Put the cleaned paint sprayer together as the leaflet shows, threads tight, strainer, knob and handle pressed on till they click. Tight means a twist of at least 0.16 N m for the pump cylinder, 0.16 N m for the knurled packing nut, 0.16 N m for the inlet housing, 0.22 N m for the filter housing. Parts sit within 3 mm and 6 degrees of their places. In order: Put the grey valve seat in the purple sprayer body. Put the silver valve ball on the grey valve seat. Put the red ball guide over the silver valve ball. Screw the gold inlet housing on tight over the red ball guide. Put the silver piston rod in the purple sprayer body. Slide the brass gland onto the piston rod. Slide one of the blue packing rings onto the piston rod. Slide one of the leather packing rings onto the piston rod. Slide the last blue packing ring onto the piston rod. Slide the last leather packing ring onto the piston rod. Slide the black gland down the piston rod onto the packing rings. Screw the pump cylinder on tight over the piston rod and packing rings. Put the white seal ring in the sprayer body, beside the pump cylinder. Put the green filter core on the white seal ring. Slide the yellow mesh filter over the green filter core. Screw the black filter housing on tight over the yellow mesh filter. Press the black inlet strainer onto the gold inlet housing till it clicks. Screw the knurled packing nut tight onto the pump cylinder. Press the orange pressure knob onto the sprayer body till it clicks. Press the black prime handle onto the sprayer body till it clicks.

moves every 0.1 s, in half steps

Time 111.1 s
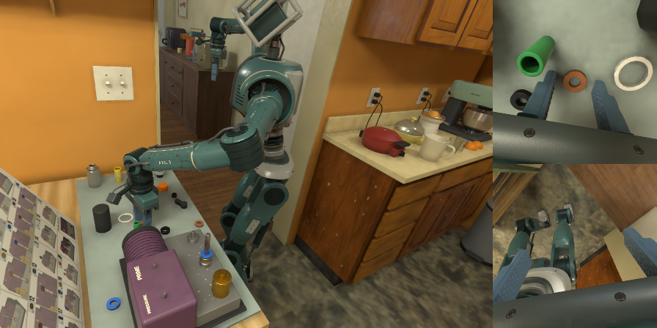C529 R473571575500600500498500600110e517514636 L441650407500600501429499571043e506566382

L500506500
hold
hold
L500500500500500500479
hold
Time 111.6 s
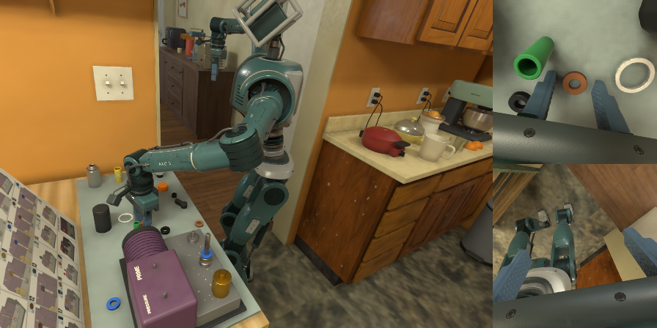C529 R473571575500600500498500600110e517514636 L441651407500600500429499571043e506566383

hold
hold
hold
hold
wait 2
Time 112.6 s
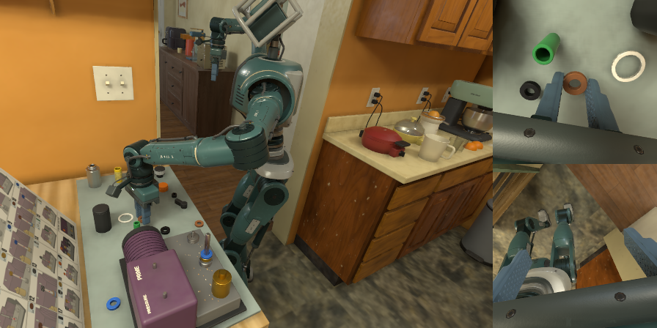C529 R473571575500600500498500600110e517514636 L441644407499600500429499571027e509564382

L537416470500506500500
L558428456500510498500
L571438444500510498500
Re502500500 L574442442500510500500e595484500
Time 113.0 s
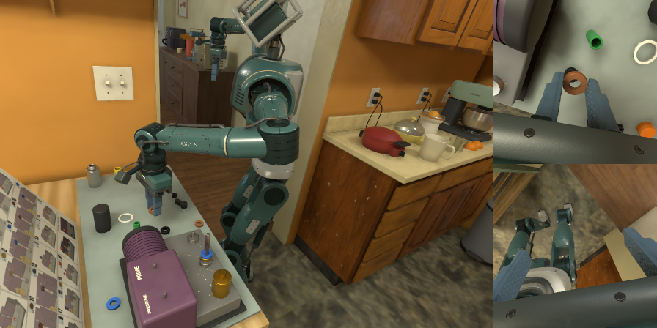C529 R473571575500600500498500600110e517514636 L454626396499600500434500575027e524558380

L578448440500512500500e595494506
L578454440502512498500e592496513
L580460437500512498500
L580460435500512498500
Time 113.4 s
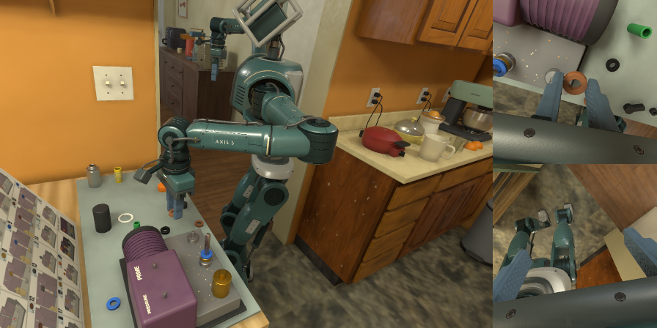C529 R473571575500600500498500600110e517514635 L471617384499600500441500581027e544557383

L582462435500510500500
L580466435500510500500
L571476444500510498500
L559486452500510498500
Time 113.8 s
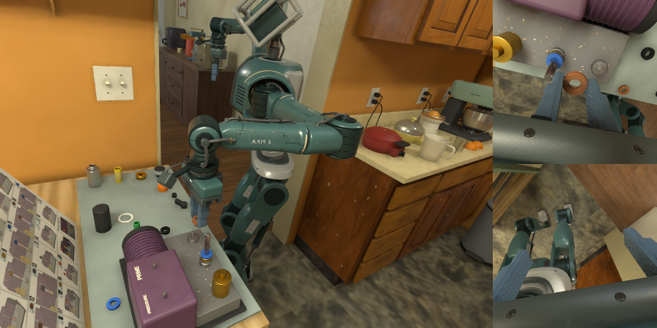C529 R473571575500600500498500600110e517514635 L487610371500600501447499585027e559555389

L543494465500508498500e530504515
L528498479
L511500491498502500500
hold
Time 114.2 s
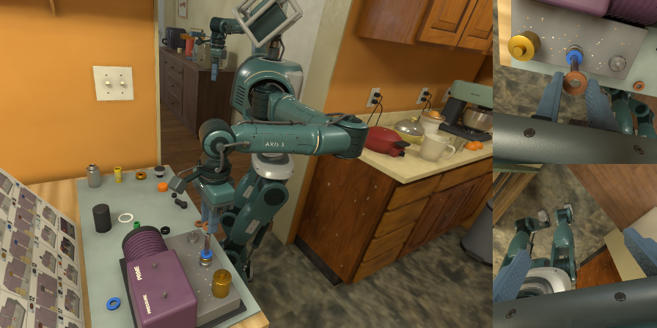C529 R473571575500600500498500600110e517514635 L492610367500600500450500587027e564555391

L500500500
hold
L500502500
L500512500
L500520500
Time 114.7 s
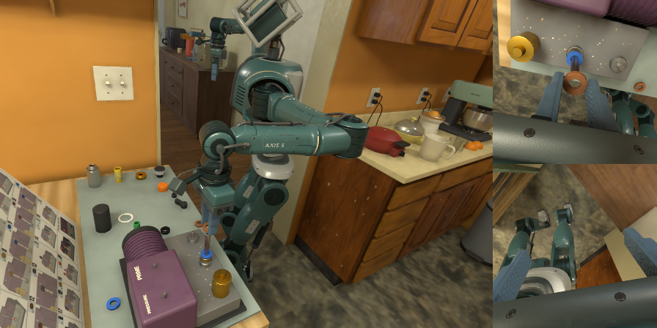C529 R473571575500600500498500600110e517514635 L492611367500600500450500587027e564555391

L500524500
L500522500
L500522500
L500526500
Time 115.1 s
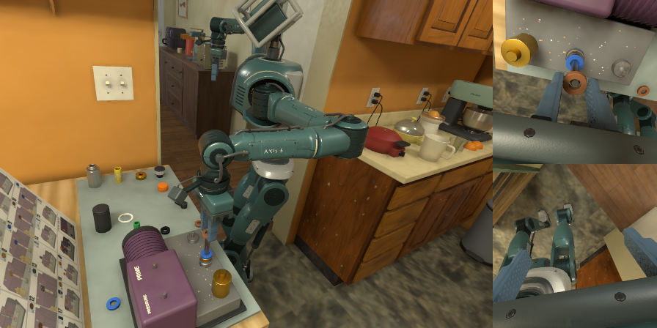C529 R473571575500600500498500600110e517514635 L492616367500600500450500587027e563555391

L500538500
L500550500
L500554500
L500548500e496512496
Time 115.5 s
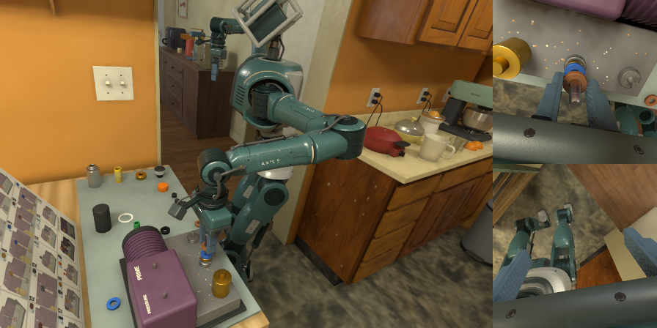C529 R473571575500600500498500600110e517514635 L492625367500600500450500587027e562555390

L500534500e494510497
L500520500
hold
L500502500
hold
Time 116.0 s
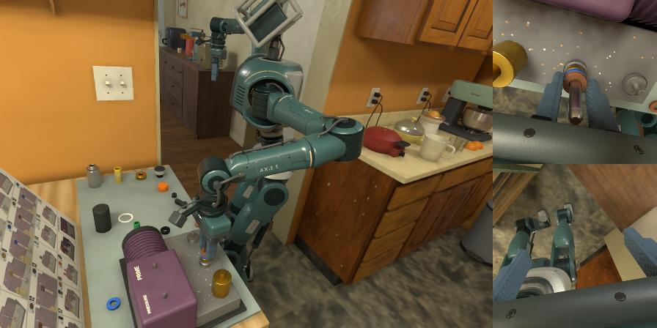C529 R473571575500600500498500600110e517514635 L492630367500600500450500587027e562557390

hold
L500502500500500500514
L500502500500500500513
hold
hold
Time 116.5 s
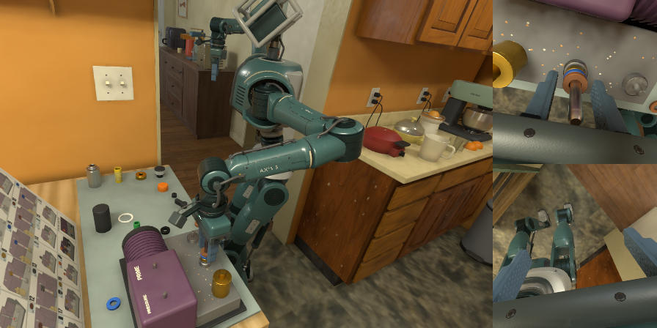C529 R473571575500600500498500600110e517514635 L492630367500600500450500587040e562557390

L500492500
L500478500
L500456500
L500430500
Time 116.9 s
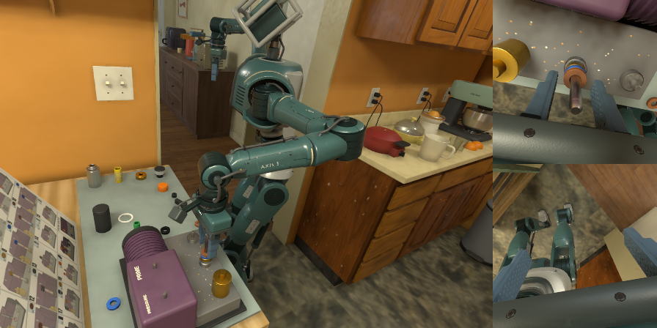C529 R473571575500600500498500600110e517514635 L492627367500600500450500587040e563556391

L487424493502500500503
L464438482e468502483
L439466470e441510470
L419494460
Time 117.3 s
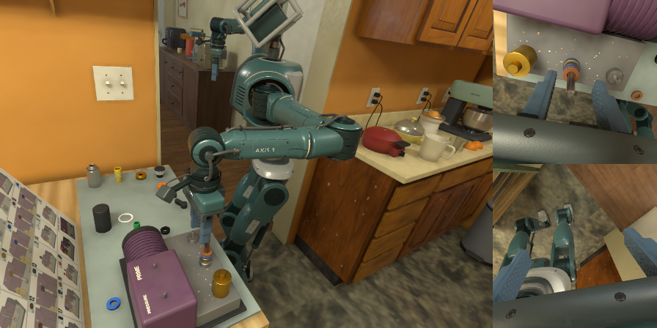C529 R473571575500600500498500600110e517514635 L485613364499600501450499587043e557556388

L409510455
L405516456
L405516456498500500500
L407518453
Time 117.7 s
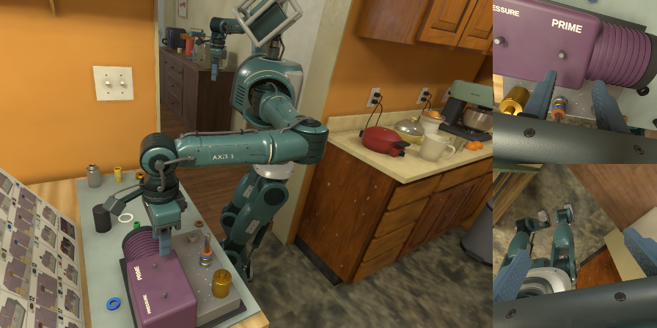C529 R473571575500600500498500600110e517514636 L466615354500600501450499587043e536557381

L411528455
L417542458
L432562465
L449580473
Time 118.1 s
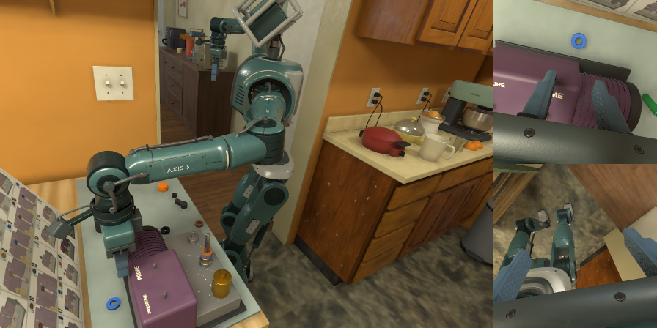C529 R473571575500600500498500600110e517514636 L449624346500600501450499587043e514560381

L466584481
L476576486
L483558490
L489538493
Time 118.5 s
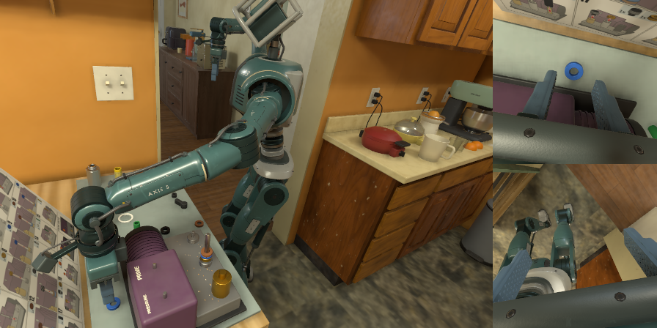C529 R473571575500600500498500600110e517514636 L443638343500600501450499587043e503565383

L494520497
L498508498
hold
hold
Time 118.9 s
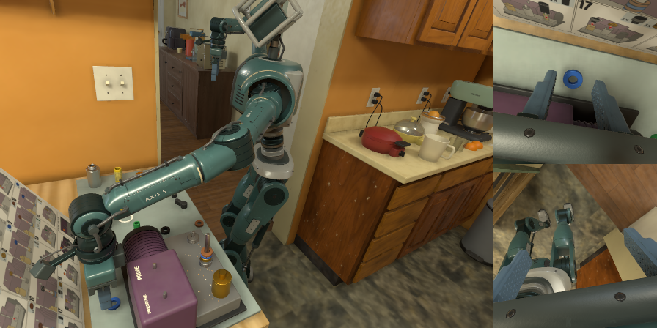C529 R473571575500600500498500600110e517514636 L442642342500600501450499587043e501567384

L509510505
L517522510
L517534510
L509540505
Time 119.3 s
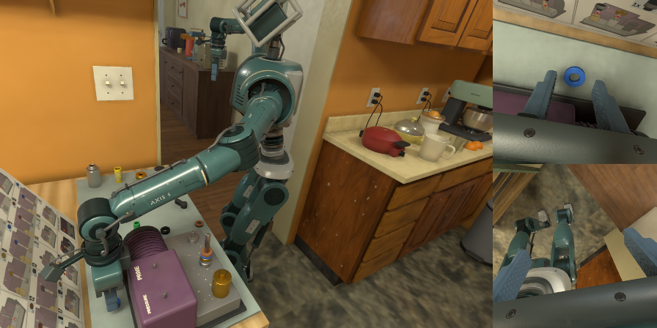C529 R473571575500600500498500600110e517514635 L445646344500600500450500587043e504567383

L502532504
L500520500
L500508500
hold
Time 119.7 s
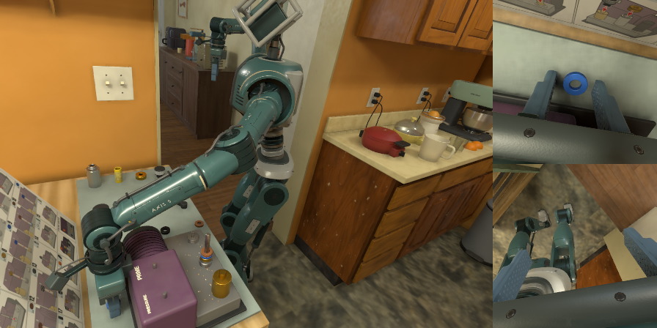C529 R473571575500600500498500600110e517514635 L445651344500600501450499587043e502569384

hold
L500500500500500500479
hold
hold
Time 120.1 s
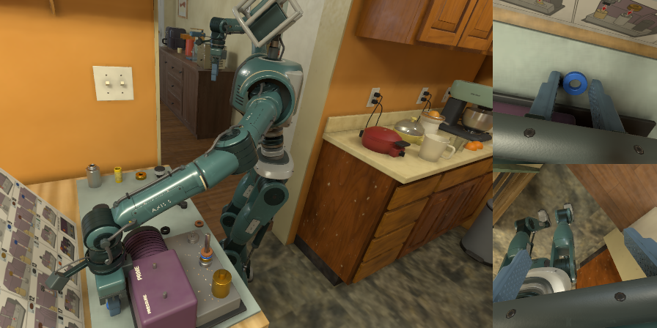C529 R473571575500600500498500600110e517514635 L445651344500600501450499587035e503569384

hold
hold
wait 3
L500486500
L500466500
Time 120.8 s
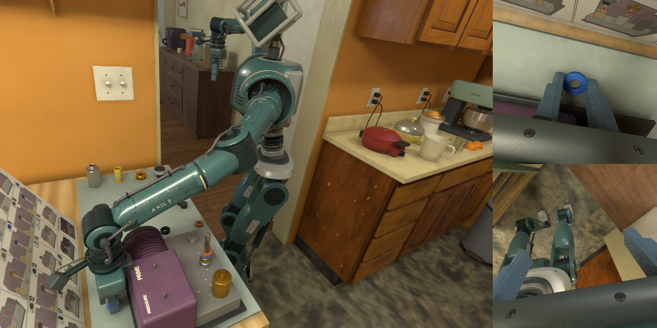C529 R473571575500600500498500600110e517514635 L445651344500600501450499587026e503568384

L500436500
L500410500
L500396500
L506396503
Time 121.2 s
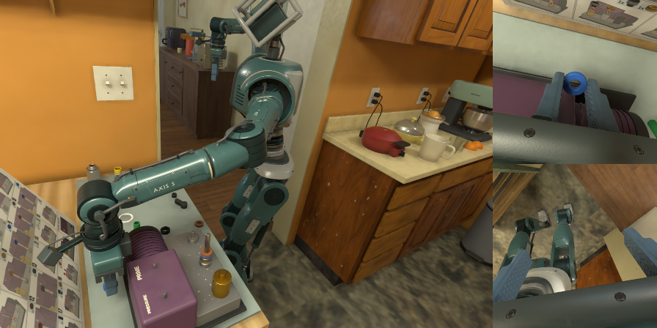C529 R473571575500600500498500600110e517514635 L445636344499600500450500587026e508563382

L528410513
L555426524
L578452536
Re502500500 L593470545e611490501
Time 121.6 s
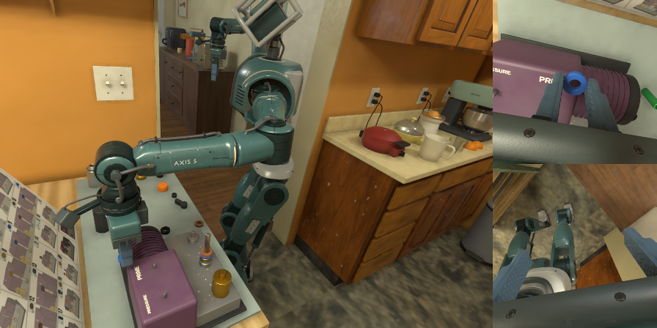C529 R473571575500600500498500600110e517514635 L452618348499600500450500587026e524558380

L597480548
L598482550
L599480548
L597480546
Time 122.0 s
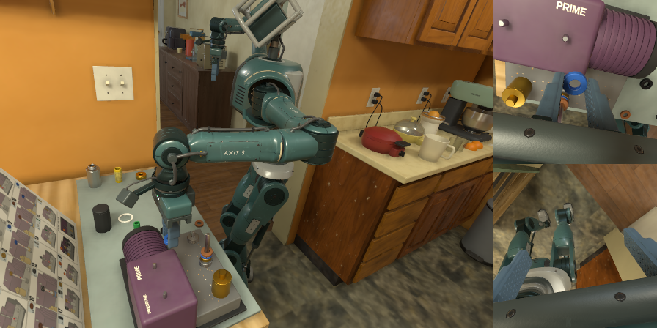C529 R473571575500600500498500600110e517514635 L475612359499600499450500587026e547557384

L587484541e584500532
L570490535
L547496525
L530498515
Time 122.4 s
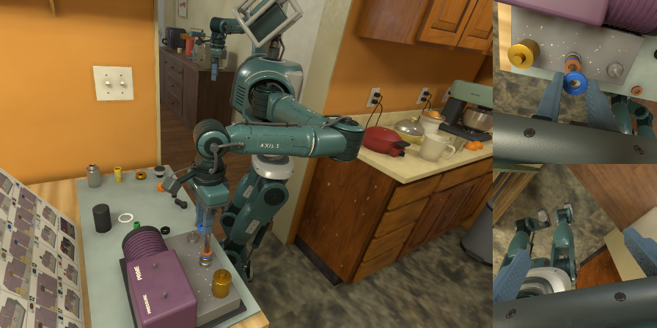C529 R473571575500600500498500600110e517514635 L490610366499600500450500587026e562556390

L515500507
hold
hold
L500500500
L500502500
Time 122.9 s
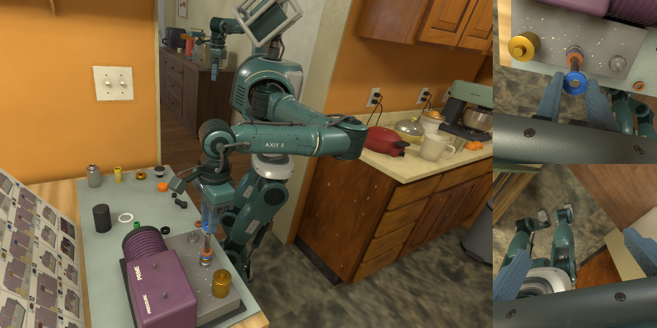C529 R473571575500600500498500600110e517514635 L492610367500600500450500587026e564556391

L500510500
L500520500
L500522500
L500522500
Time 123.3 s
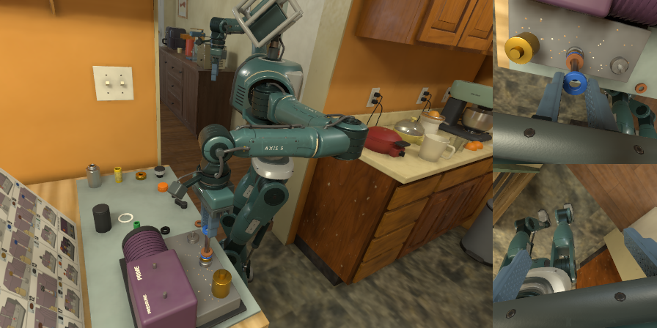C529 R473571575500600500498500600110e517514635 L492613367500600500450500587026e563556391

L500520500
L500522500
L500534500
L500546500
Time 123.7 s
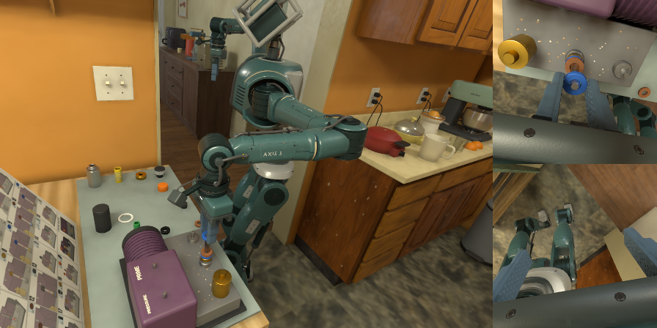C529 R473571575500600500498500600110e517514635 L492619367500600500450500587026e563556391

L500550500e496512496
L500544500
L500530498
L500518500
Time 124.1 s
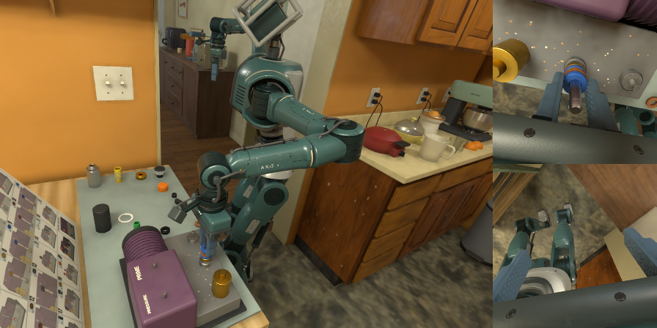C529 R473571575500600500498500600110e517514635 L492627367500600500450500587026e562558390

L500508500
hold
hold
L500502500500500500514
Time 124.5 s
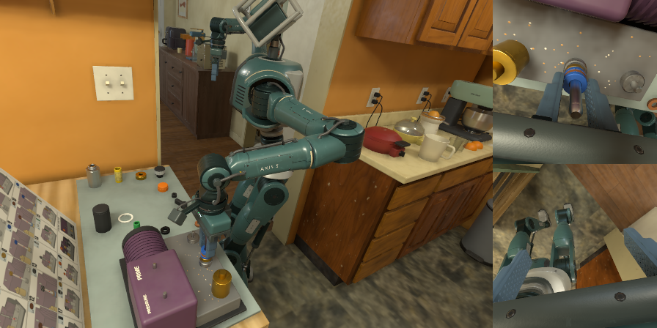C529 R473571575500600500498500600110e517514635 L492628367500600500450500587026e562558390

hold
hold
hold
L500492500
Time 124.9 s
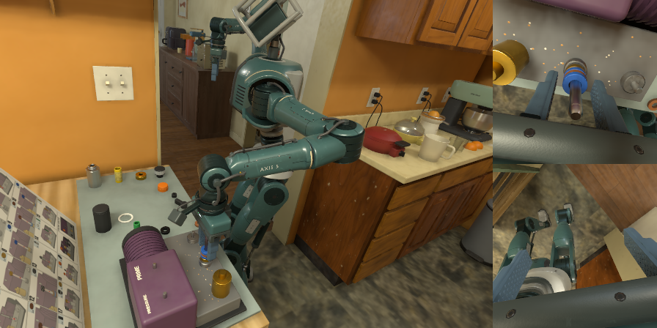C529 R473571575500600500498500600110e517514635 L492629367500600500450500587040e562558390

L500478500
L500454500
L500428502
L498422518500500500503
